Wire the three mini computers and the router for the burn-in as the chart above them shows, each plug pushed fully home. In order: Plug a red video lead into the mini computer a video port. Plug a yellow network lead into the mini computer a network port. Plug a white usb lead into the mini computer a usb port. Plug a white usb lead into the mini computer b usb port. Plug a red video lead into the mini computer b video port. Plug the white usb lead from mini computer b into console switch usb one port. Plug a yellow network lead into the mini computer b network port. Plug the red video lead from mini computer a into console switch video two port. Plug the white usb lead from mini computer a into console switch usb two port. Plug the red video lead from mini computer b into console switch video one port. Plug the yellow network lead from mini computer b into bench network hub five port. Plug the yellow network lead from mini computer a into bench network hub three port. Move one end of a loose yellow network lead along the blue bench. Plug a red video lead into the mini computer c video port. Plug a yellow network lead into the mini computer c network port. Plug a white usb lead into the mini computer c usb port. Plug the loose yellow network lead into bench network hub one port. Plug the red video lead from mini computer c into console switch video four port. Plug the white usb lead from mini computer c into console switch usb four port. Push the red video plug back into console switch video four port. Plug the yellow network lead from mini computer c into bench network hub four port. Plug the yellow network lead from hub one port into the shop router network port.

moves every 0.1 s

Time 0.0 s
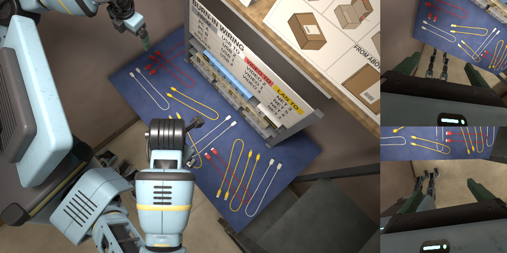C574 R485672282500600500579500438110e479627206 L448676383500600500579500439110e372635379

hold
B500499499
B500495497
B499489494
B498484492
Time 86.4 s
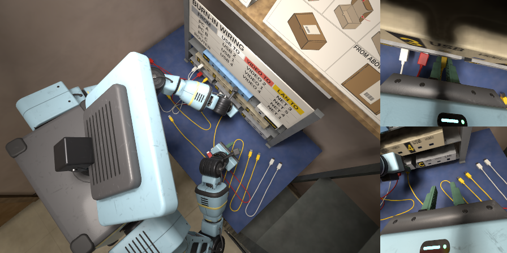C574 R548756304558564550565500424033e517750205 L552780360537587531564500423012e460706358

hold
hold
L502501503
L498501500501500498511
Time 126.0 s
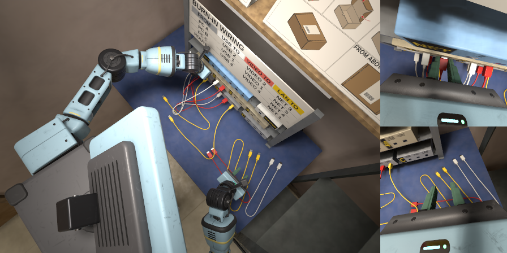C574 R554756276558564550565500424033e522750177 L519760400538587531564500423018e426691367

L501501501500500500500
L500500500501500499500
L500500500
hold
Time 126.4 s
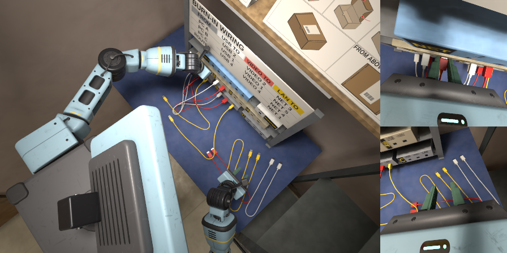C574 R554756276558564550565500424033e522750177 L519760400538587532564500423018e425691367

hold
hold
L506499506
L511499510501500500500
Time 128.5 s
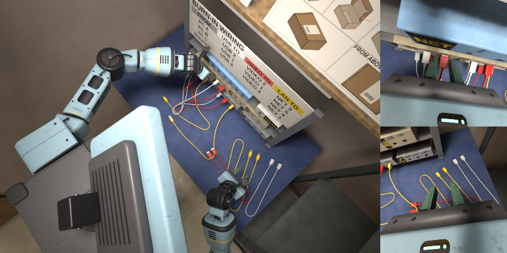C574 R554756276558564550565500424033e522750177 L518760399538587532564500423026e424691368

hold
hold
L501500501
L502500502
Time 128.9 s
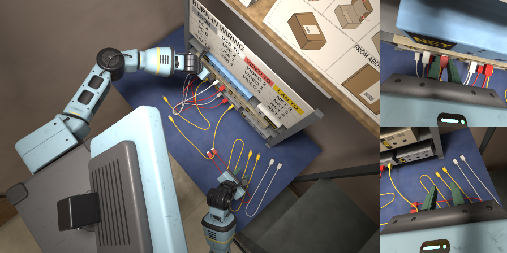C574 R554756276558564550565500424033e522750177 L518760399538587532564500423018e424691368

L504500504
L506500506
L507500507
L507500507
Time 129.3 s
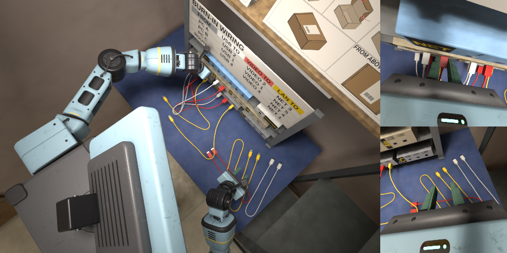C574 R554756276558564550565500424033e522750177 L519760399537588531564500423018e425691367

L508500507
hold
hold
L503500504
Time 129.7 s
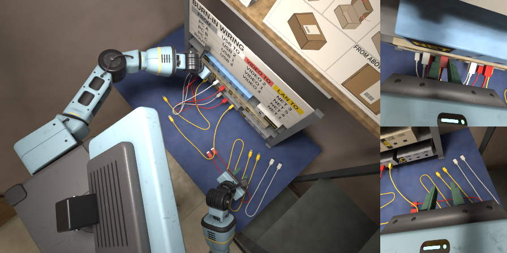C574 R554756276558564550565500424033e522750177 L519760399536588531564501424018e426691367

L500500500501500498511
L499500499
Le498497501
hold
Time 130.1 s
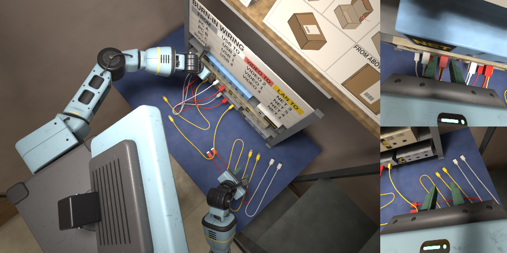C574 R554756276558564550565500424033e522750177 L518760399538587532564500424029e425691368

L499498499
L492493493501497500500
L483488484500492500500
L473488473500482499500e479498506
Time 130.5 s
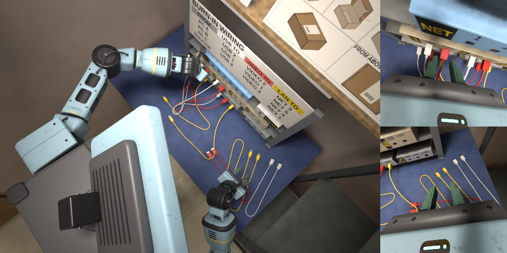C574 R554756276558564550565500424033e522750177 L513757394535587535571500429029e421689369

L466491465500473499500
L465496462500468499500
L466502461500467500496
L467507461500467500500
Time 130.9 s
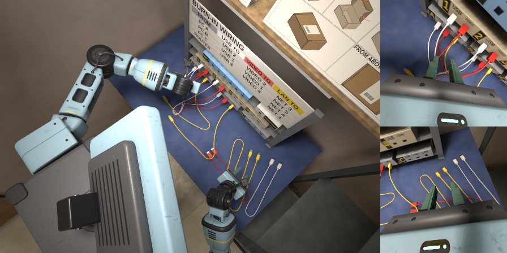C574 R554756276558564550565500424033e522750176 L498756378517586548595499468025e416690370

L467510461499467500500e511509496
L467514461499467500500e513512495
L468517461500467501500e514517493
L469523460500466501500e514524491
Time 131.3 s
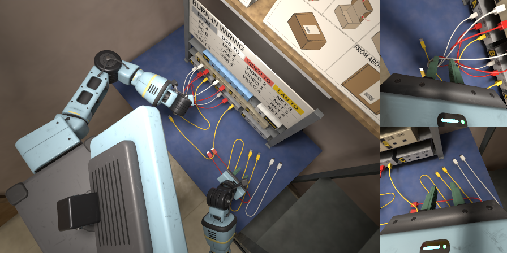C574 R554756276558564550565500424033e522750176 L485762362493586550599499516025e420696368

L470527461499467500500e512527490
L472537464499470500500e509531489
L476542469500474500500e507532487
L485538480500484500500
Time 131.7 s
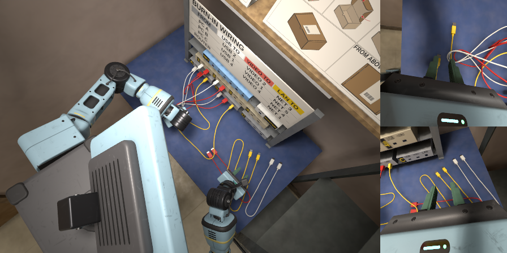C574 R554756276558564550565500424033e522750177 L474777347474587543584499554025e424708364

L493530491
L498517497
L499506499
hold
L500500500
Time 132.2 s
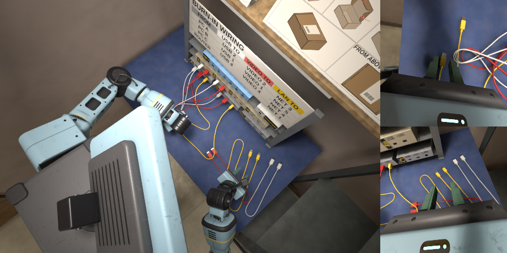C574 R554756276558564550565500424033e522750177 L473783346473587542583499556025e424713361

hold
hold
L501500500
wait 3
L500507501500500501500
L500514502
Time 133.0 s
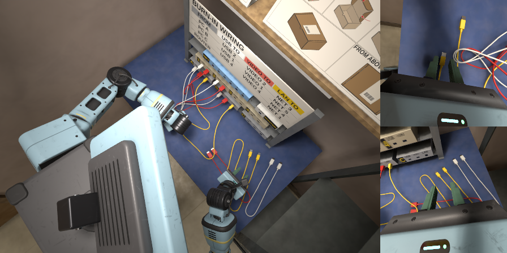C574 R554756276558564550565500424033e522750176 L473784346473587542583499556025e424714361

L500517501
L500514500
L500509501
L500504500500500500474
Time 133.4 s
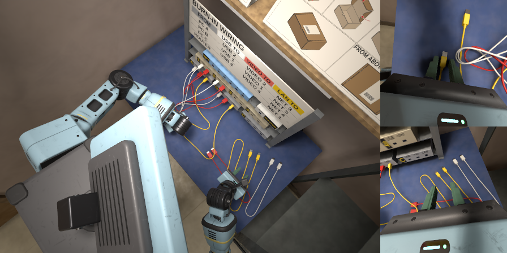C574 R554756276558564550565500424033e522750176 L473790347472586542583500556025e425716360

L500502500
L500501500
hold
L500498500
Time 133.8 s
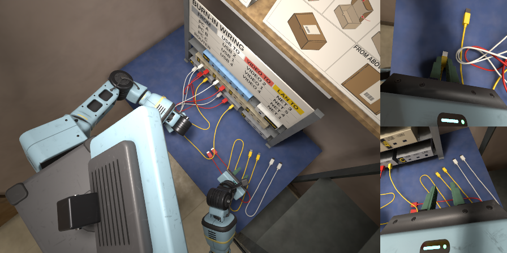C574 R554756276558564550565500424033e522750176 L473790347472586542583500556012e425717359

L502487500500501500500
L505472501500503499500e502484507
L514457502500510499500e505475509
L524449503500519500500e510470508
